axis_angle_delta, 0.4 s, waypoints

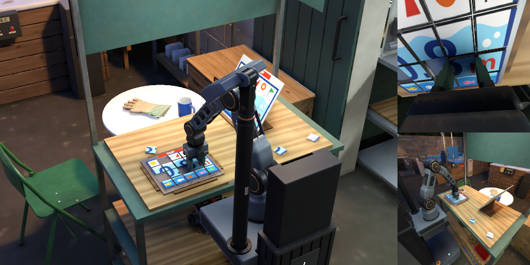R 417 83 53, 0 -1 -100, -2 -100 1, 45. Base. Camera -1122 898 1419, 72 -39 -57, -48 -88 -1

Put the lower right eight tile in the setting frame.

position: 0.0 0.0 0.0; gripper: 6.3
base: 0.0 0.0 0.0
